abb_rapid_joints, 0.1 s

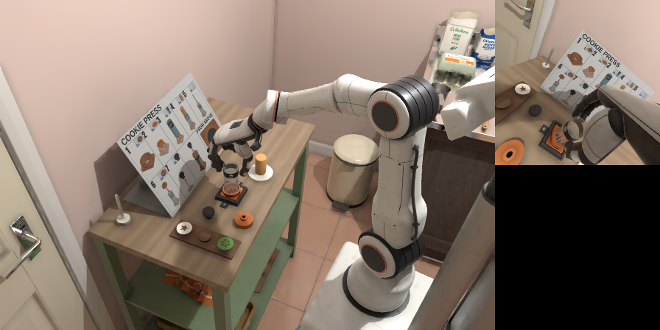R joints 23 5 120 33 32 -71, 588 -128 123, 0 -1 -100, 99 14 0, 56, tips 21 28 176, 33 105 178, 9 105 178, -14 57 94, -31 56 85. Torso joints 511. Base. Camera 28 691 1057, 38 -62 -68, -85 -52 0
MoveAbsJ [22.5,5.5,119.8,32.7,31.6,-71.1], vmax, fine, tool0;
g_MoveTo 55.7;
Set_thumb [21.2,27.7,176.2];
Set_index [33.3,104.5,177.9];
Set_middle [9.3,105.0,177.7];
Set_ring [-13.9,57.3,93.7];
Set_little [-30.5,55.7,84.7];
Set_torso [511.2];
Set_base [0.0,0.0,0.0];

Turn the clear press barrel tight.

MoveAbsJ [25.4,9.2,115.3,34.5,43.7,-91.1], vmax, fine, tool0;
g_MoveTo 56.0;
Set_thumb [21.4,27.3,176.2];
Set_index [33.3,103.7,177.9];
Set_middle [9.4,105.4,177.8];
Set_little [-30.3,55.7,84.8];
